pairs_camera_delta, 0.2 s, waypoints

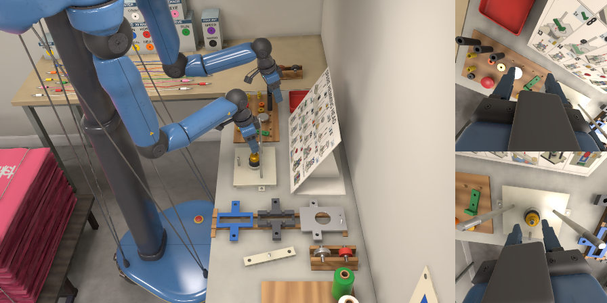R 92 -25 1527, 28 64 71, 25 67 -70, 44. L 191 -229 1659, 31 64 71, 27 65 -71, 64. Base. Camera 1175, -9 -71 -69

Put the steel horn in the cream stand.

R: position x=-5 y=-38 z=-37 rotation rx=+0.9 ry=-1.1 rz=-3.7 grip=+1 | L: position x=-20 y=+22 z=+40 rotation rx=-1.6 ry=-9.3 rz=-6.9 | base forward=+0 left=+0 turn_left=+0.0
